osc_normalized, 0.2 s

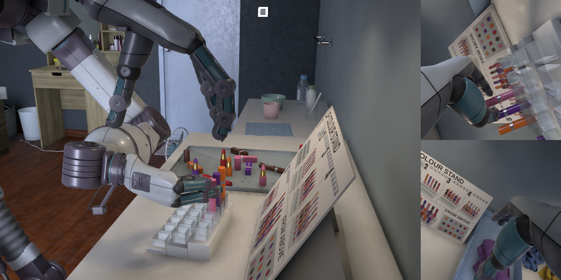R 622 -309 332, 0 0 -100, 100 0 0, 119, tips 21 -14 152, 30 130 154, 6 130 155. L 607 -28 119, 68 71 -17, -73 68 -4, 16, tips 21 -33 153, 23 -84 155, 8 -54 93. Base. Camera 793 -796 462, -22 93 -30, 97 23 0

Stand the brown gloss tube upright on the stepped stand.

[0.000, 0.000, 0.000, 0.000, 0.000, 0.000, -1.00, 0.000, 0.000, 0.000, 0.000, 0.000, 0.000, 0.000, 0.000, 0.000, 0.015, 0.043, 0.160, -0.009, 0.042, -0.028, 0.73, 0.000, 0.000, 0.000, 0.000, 0.000, 0.000, 0.000, 0.000, 0.000, 0.000, 0.000, 0.000]
